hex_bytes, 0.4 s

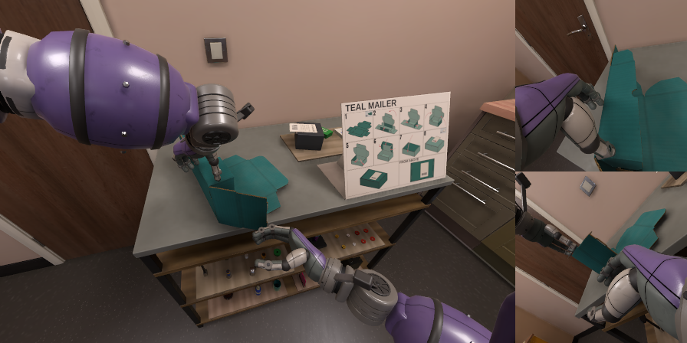R 4 397 211, -100 6 -7, -7 0 100, 47, tips 15 16 125, 21 77 126, 4 78 126, -13 78 122. L -132 304 374, 6 98 17, 84 4 -55, 69, tips 11 -6 124, 22 -89 126, 4 -91 125, -12 -92 122. Base. Head -14 40. Camera 1311, 0 64 77, 100 0 0

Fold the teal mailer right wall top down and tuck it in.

8008008008008008008238008008008008008008008008008008008008708237D68CC84FA6B5648278248067F87E7804800800800800800800800800800800800
